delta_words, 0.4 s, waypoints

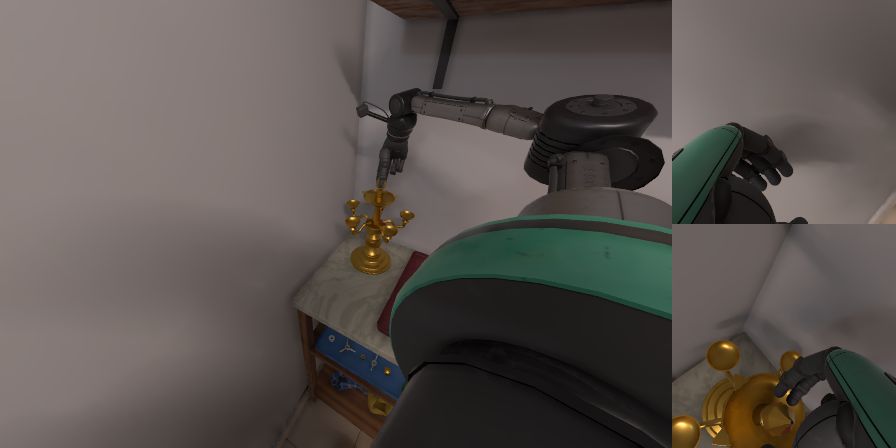R 142 282 631, -15 94 -32, 19 34 92, 44, tips 15 17 124, 24 76 125, 6 76 125, -10 40 66, -21 39 60. L -346 617 -73, -1 100 -5, 68 -3 -73, 39, tips 15 -20 124, 21 -74 125, 4 -74 126, -12 -75 122, -28 -76 109. Base. Head -46 34. Camera 604, 1 57 82, 100 -1 0

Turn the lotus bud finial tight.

R left 2 down 2 ccw 53t500500500i500500500m500500500r500500500l500500499 L right 0t500500500i500500500m500500500r500500500l500500500 B500500500
